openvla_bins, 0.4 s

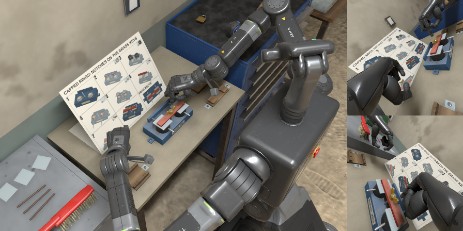R -5 -53 1355, -34 62 71, -93 -11 -35, 0, tips 21 44 80, 18 48 125, 6 43 75, -10 40 66, -23 39 60. L -169 96 1244, -2 24 97, 5 97 -24, 9, tips 17 -30 106, 18 -64 108, 6 -44 74, -10 -40 66, -21 -39 59. Base. Camera 1157, 0 -62 -78

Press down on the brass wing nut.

125 127 130 127 106 101 0 128 128 128 128 128 128 128 128 128 128 128 128 128 128 128 128 128 128 128 128 128 24 128 128 128 128 128 128 128 128 128 128 128 128 128 128 128 128 128 128
